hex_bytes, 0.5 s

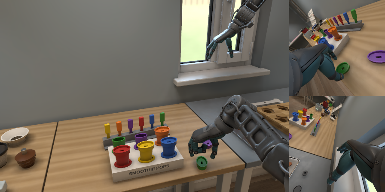R 387 275 1121, 0 100 0, -100 0 0, 96, tips 15 -12 123, 21 106 124, 4 106 125, -13 107 122. L 192 517 638, 1 100 -2, 98 -1 -21, 37, tips 14 -11 125, 15 -83 125, 7 -43 74, -10 -40 66. Base. Camera 568, -1 40 92, 100 4 0

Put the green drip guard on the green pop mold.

80080080080080080000080080080080080080080080080080080080080880185180A8087C79CD800800800800800800800800800800800800800800800
